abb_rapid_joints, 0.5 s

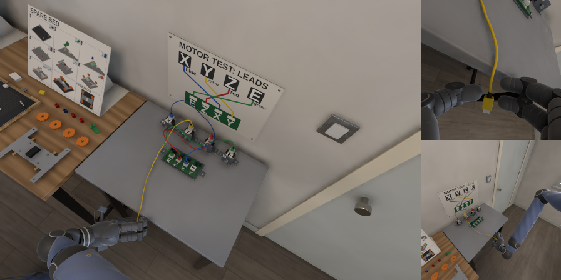R joints 62 48 -124 118 10 -94 166, 604 -330 -22, 64 -45 -62, 5 -78 62, 22, tips 0 -23 158, 15 22 160, -15 21 160. Torso joints 893. Base. Camera 493 -522 838, 54 12 -83, 43 -89 15
MoveAbsJ [61.9,48.3,-124.1,118.1,9.8,-93.6,165.6], vmax, fine, tool0;
g_MoveTo 22.2;
Set_thumb [0.0,-23.2,158.2];
Set_index [15.2,21.6,159.9];
Set_middle [-15.2,21.4,159.7];
Set_torso [893.5];
Set_base [0.0,0.0,0.0];

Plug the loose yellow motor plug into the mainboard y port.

MoveAbsJ [51.8,50.8,-110.1,118.3,14.1,-94.6,155.3], vmax, fine, tool0;
g_MoveTo 22.6;
Set_thumb [0.0,-23.2,158.3];
Set_index [15.2,21.4,160.6];
Set_middle [-15.2,21.5,159.9];
Set_base [0.1,0.0,0.0];
